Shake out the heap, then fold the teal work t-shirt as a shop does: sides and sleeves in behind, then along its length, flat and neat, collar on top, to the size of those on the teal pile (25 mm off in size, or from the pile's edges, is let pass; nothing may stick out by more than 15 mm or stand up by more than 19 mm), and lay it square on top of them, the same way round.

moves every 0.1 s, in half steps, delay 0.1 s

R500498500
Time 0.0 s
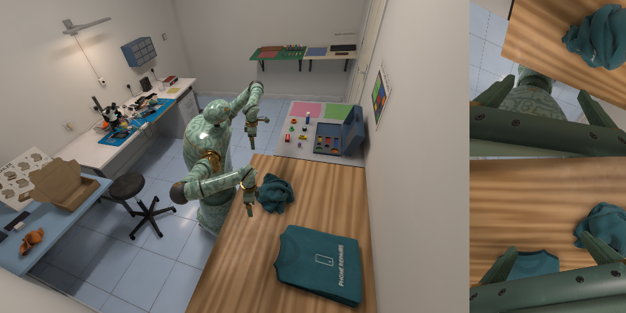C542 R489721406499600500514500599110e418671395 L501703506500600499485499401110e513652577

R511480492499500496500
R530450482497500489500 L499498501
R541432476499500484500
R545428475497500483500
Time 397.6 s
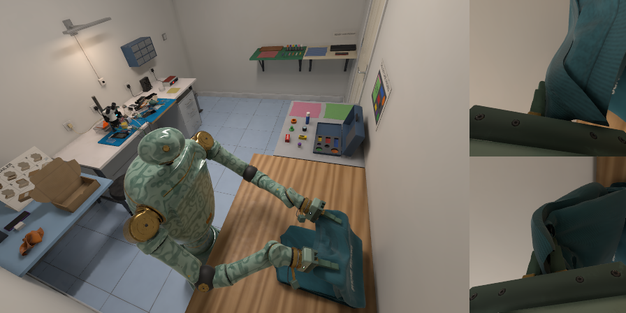C542 R559714331595522479479597508009e437722328 L577714372582522448479597508009e489719458

R463536517504500507500 L463538517503500508500
R466538517504500507500 L466540514501500507500
R465540515501500507500 L466540514503500506500
R465540515501500507500 L465538515504500507500
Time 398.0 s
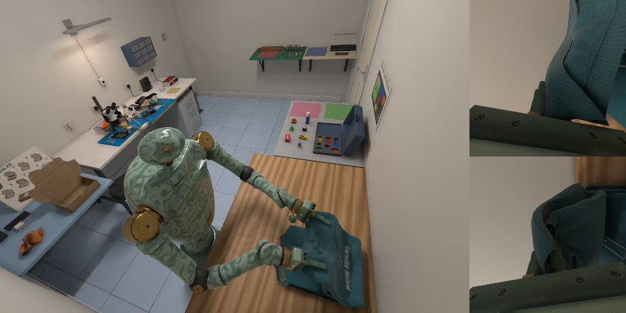C542 R551723335594528480474596511009e430728330 L569723375581528448474596511009e484724463

R469536514503500506500 L467536515503500508500
R482522510501500504500 L480522508
R493506504 L494506503
R499500501501500501500 L500500500
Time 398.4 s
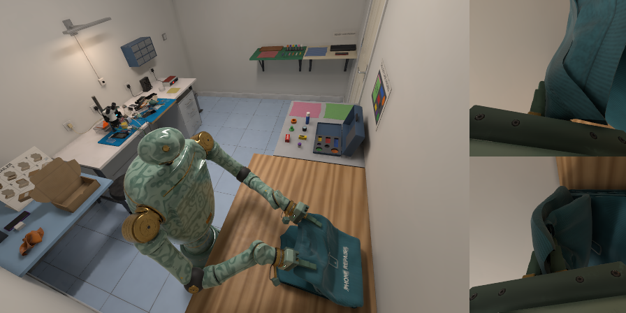C542 R546729337593532480470595512009e426730331 L564729378580532448470595512009e480727465

hold
hold
hold
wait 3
R486518506500500503500 L486518506503500503500
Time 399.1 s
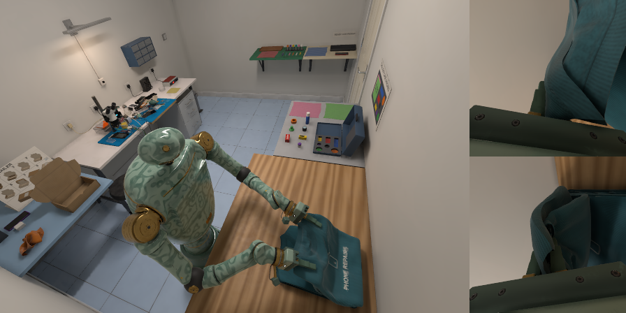C542 R546729338593532480470595512009e426730331 L564729378579532448470595512009e481727465

R473536510503498506500 L472536511504500507500
R467542513504498507500 L465542513503498508500
R467542513504500507500 L465542513503498508500
R467544513503500508500 L466544514504500507500
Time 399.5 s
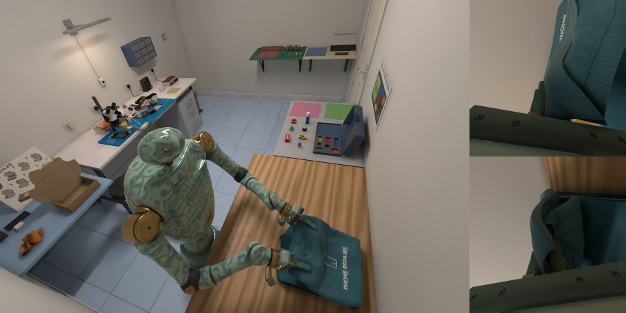C542 R540738340591537482465593515009e420733331 L557738380578537450465593514009e475731468

R469542511501498507500 L469542514504500507500
R474538511503498506500 L474538511503500506500
R479536510503500506500 L479536510503500506500
R482536510 L480536508503500506500
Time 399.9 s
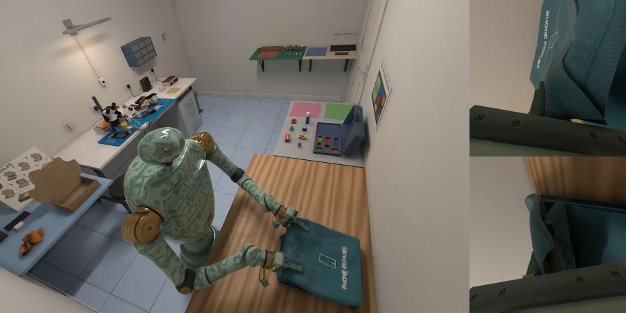C542 R534747342589542483461591516009e415735332 L551747383576542451461591516009e471733471

R482536510501500504500 L480536508501500504500
R482534507501500504500 L482534510501500504500
R482534507501500504500 L483532508501500504500
R489520506 L490520504501500504500
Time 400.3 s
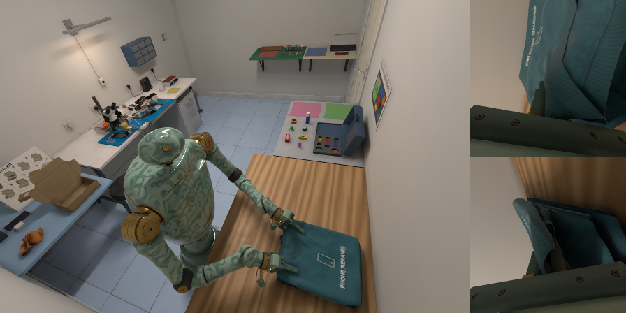C542 R530755344588544483459590517009e411737334 L547755385575544451458589517009e467735473

hold
R500500500501500501500 L500500500
hold
hold
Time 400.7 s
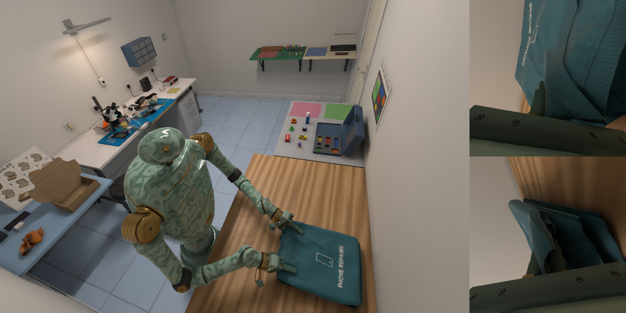C542 R530756344588545484458589517009e411737334 L547756385575545451457589517009e467735473

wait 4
R500502503 L500502503
R500506506 L500504506
R501506507 L501506507
R501504507 L501506507
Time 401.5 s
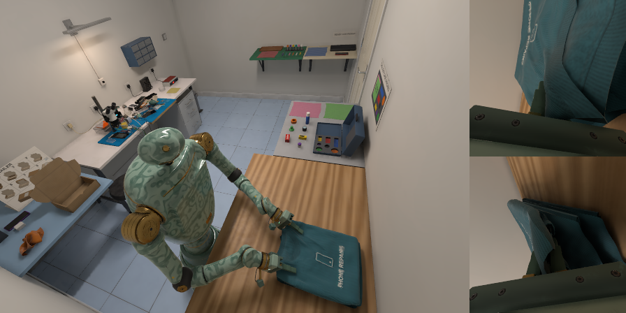C542 R530757345588544483458589517009e411737335 L547757386575545451458589517009e467735473

R501506507 L501506507501500499500
R503508508 L501504507501500499509
R503504506500500503500 L501500504
R504502504501500501507 L503496500499500501510
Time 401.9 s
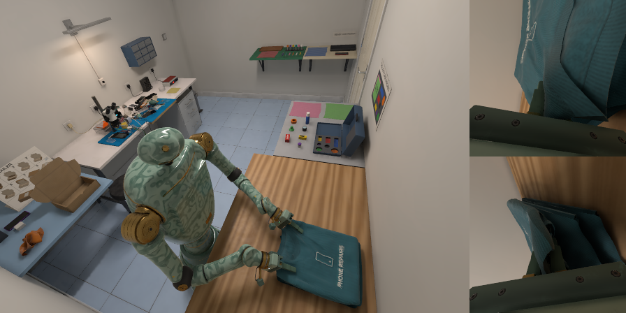C542 R530757346588545483458589516009e411737336 L548758387575545451458589518011e467735474

R504498501 L503494497499500499505
R501500501501500501510 L503496497500500500503
R504496501 L503494500
R501500501501500501509 L503492500500500500508
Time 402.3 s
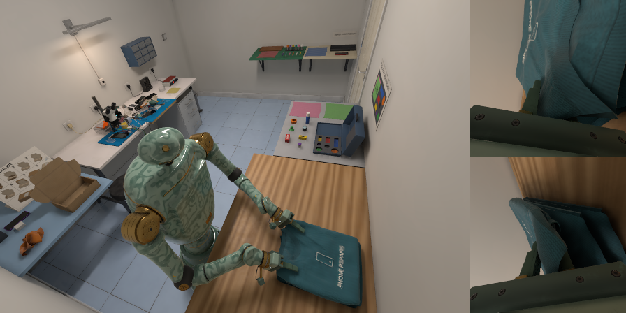C542 R531756346588544482458589517023e412737336 L548756387575545451458589517024e467735474

R503498503 L503492500
R499502501501498501503 L500494500
R486500503501498504500 L491494508501500501500
R470502501503500506500 L480496520501500504500
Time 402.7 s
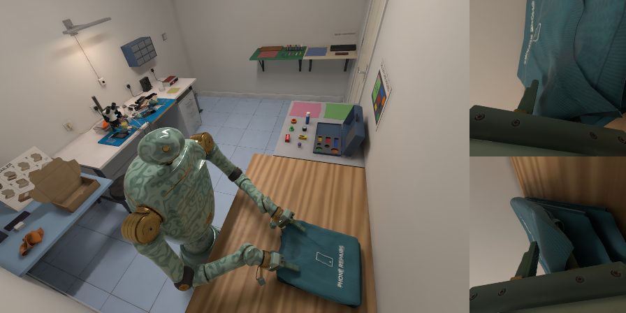C542 R531755346588545483458589517032e412737335 L548755387575545451458589518032e467735475

R460502500503500506500 L474496525501500504500
R465500498501500504500 L474498523
R477500497 L486500514501500501500
L496500504
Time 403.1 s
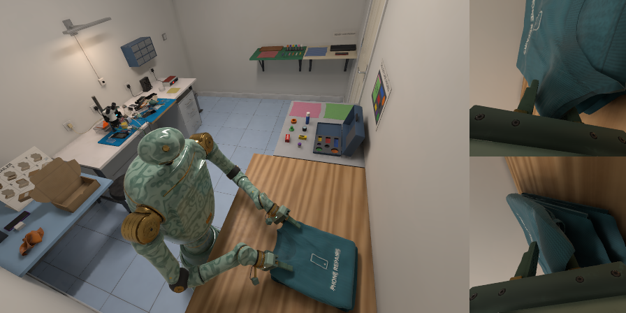C542 R524754346587547484456588518033e406738334 L543755392574547452456588518032e464735480

R497502500
hold
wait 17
R506502500 L501498499
R511502500 L503496497
